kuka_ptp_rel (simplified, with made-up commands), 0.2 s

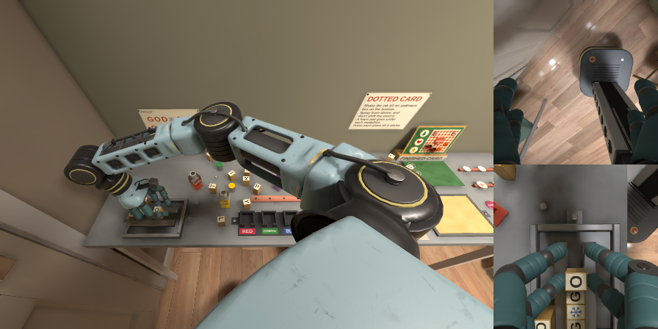R joints 83 5 -100 59 93 -99 -80, 475 -61 73, -27 -27 -92, -71 71 0, 17, tips 19 -16 131, 19 17 131, -19 18 131, -19 -17 131. L joints 148 81 -116 141 120 -103 151, 282 259 297, 0 0 -100, 0 -100 0, 112, tips 19 66 131, 19 -66 131, -19 -66 131, -19 66 131. Torso joints 699. Base. Head -46 50. Camera 107 -53 594, 45 -46 -77, -71 -70 0

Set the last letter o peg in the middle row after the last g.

R: PTP_REL {A1 -0.75, A2 -0.28, A3 -0.31, A4 -0.78, A5 -0.45, A6 0.65, A7 -0.40}
R: GRIP(17.1)
R: SET_middle({middle_x 0.0, middle_y -0.6, middle_z -1.0})
R: SET_ring({ring_x 0.0, ring_y 1.3, ring_z -1.0})
